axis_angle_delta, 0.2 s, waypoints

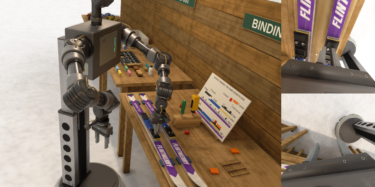R 282 -340 953, 0 0 -100, -95 31 0, 58. L 493 -23 903, 0 1 -100, -79 -61 0, 16. Base. Camera 840 -1385 1836, -30 85 -44, 93 37 8

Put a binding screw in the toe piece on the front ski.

right position: 0.0 0.0 0.0
left position: 0.0 0.1 0.3; rotation: -0.77 -0.37 0.52 0.1
base: 0.0 0.0 0.0
